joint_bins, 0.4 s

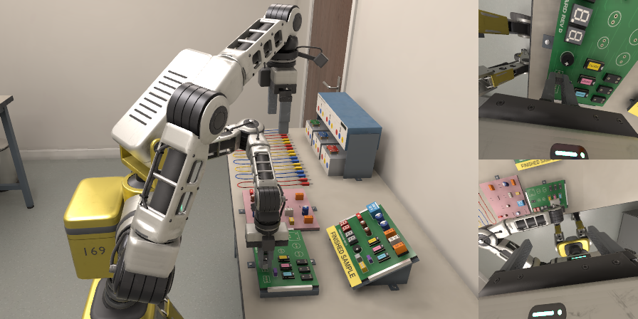R joints 161 -13 -131 48 -7 110 -132, 337 52 476, 0 0 -100, 0 -100 0, 110. L joints 92 29 -103 121 86 -79 0, 329 64 42, 0 0 -100, 100 -5 0, 13. Torso joints 412. Base. Camera 149 -753 793, 11 88 -46, 99 -12 1

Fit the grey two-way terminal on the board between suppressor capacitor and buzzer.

128 128 128 128 128 128 128 255 127 128 127 128 127 129 128 0 128 128 128 128
